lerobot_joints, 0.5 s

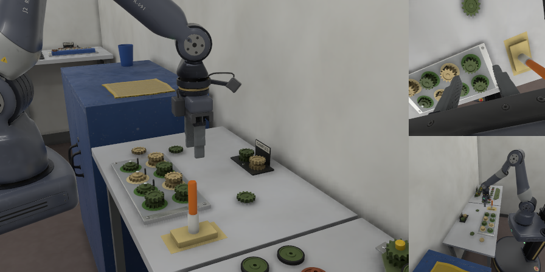R joints 34 30 101 0 49 -13, 381 -215 944, -1 0 -100, -36 -93 0, 54. Torso joints 524. Base. Camera -113 -849 1275, 59 72 -36, 77 -64 -1
{"j1.pos": 33.7, "j2.pos": 29.6, "j3.pos": 101.4, "j4.pos": -0.1, "j5.pos": 49.3, "j6.pos": -12.7, "grip.pos": 49, "t1.pos": 523.6, "forward.pos": 0.0, "left.pos": 0.0, "turn_left.pos": 0.0}

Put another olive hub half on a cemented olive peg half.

{"j1.pos": 33.3, "j2.pos": 47.1, "j3.pos": 83.5, "j4.pos": -0.1, "j5.pos": 49.7, "j6.pos": -17.9, "grip.pos": 49, "t1.pos": 523.6, "forward.pos": 0.0, "left.pos": -0.1, "turn_left.pos": 0.0}
